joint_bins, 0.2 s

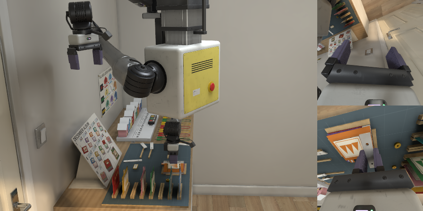R joints 53 36 -125 127 28 -72 79, 180 -151 86, 0 0 -100, -54 84 0, 19. L joints 113 -12 46 137 36 101 40, 140 391 671, -3 -1 -100, -1 100 -1, 94. Torso joints 652. Base. Camera -829 1178 855, 61 -74 -27, -78 -63 -3

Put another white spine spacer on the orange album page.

128 128 128 126 128 130 127 0 128 128 128 128 128 128 128 255 128 128 128 128
